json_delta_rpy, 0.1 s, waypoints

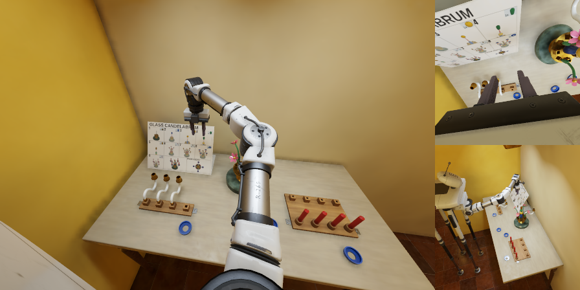R 782 348 1086, 0 0 -100, 24 -97 0, 42. Base. Camera 250 33 1486, 73 29 -62, 37 -93 0

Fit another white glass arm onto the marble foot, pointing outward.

{"arm": {"position": {"x": 0.3, "y": -0.6, "z": -0.2}, "rotation": {"roll": -0.2, "pitch": -0.6, "yaw": 0.1}}, "base": {"forward": -24.7, "left": 32.9, "turn_left": -0.2}}
